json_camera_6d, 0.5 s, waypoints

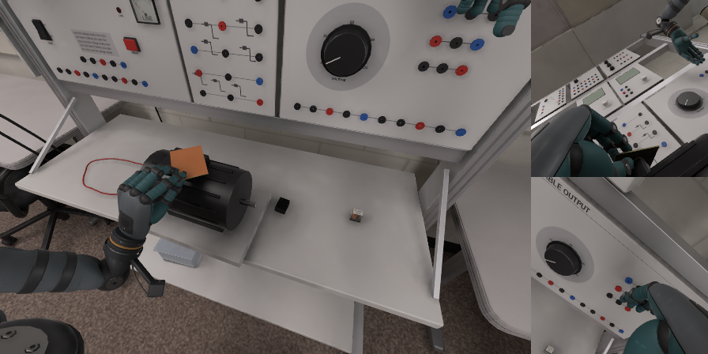R 251 -188 253, 0 70 71, 32 -68 67, 96, tips 15 -12 123, 21 106 124, 4 106 125, -13 107 122, -28 104 102. L -176 0 448, 52 -66 54, -7 60 80, 2, tips 18 -37 124, 24 -54 126, 4 -53 124, -12 -51 121, -27 -52 109. Camera 1323, 0 -70 -71
{"right": {"position": [0.251, -0.188, 0.253], "rotation": [-0.949, -0.224, 0.222, 0.315, -0.677, 0.666], "gripper": 0.096, "thumb": [0.015, -0.012, 0.123], "index": [0.021, 0.106, 0.124], "middle": [0.004, 0.106, 0.125], "ring": [-0.013, 0.107, 0.122], "little": [-0.028, 0.104, 0.102]}, "left": {"position": [-0.176, 0.000, 0.448], "rotation": [0.853, 0.453, -0.258, -0.075, 0.597, 0.799], "gripper": 0.002, "thumb": [0.018, -0.037, 0.124], "index": [0.024, -0.054, 0.126], "middle": [0.004, -0.053, 0.124], "ring": [-0.012, -0.051, 0.121], "little": [-0.027, -0.052, 0.109]}}

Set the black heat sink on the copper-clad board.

{"right": {"position": [0.251, -0.188, 0.253], "rotation": [-0.949, -0.225, 0.221, 0.315, -0.677, 0.665], "gripper": 0.096, "thumb": [0.015, -0.012, 0.123], "index": [0.021, 0.106, 0.124], "middle": [0.004, 0.106, 0.125], "ring": [-0.013, 0.107, 0.122], "little": [-0.028, 0.104, 0.102]}, "left": {"position": [-0.177, 0.001, 0.447], "rotation": [0.853, 0.453, -0.258, -0.075, 0.597, 0.799], "gripper": 0.013, "thumb": [0.015, -0.033, 0.124], "index": [0.023, -0.062, 0.126], "middle": [0.004, -0.061, 0.125], "ring": [-0.012, -0.062, 0.121], "little": [-0.027, -0.064, 0.109]}}
